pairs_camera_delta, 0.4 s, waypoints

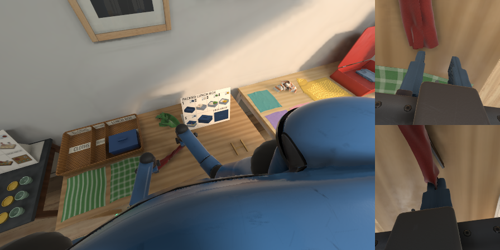R -34 145 923, 0 52 85, -34 -80 49, 2. L -219 302 869, 0 52 85, 34 80 -49, 38. Base. Camera 1726, 0 -52 -85

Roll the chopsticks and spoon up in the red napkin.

R: position x=-21 y=-29 z=+9 rotation rx=+0.1 ry=-0.1 rz=+0.0 grip=+1 | base forward=+0 left=+0 turn_left=+0.0
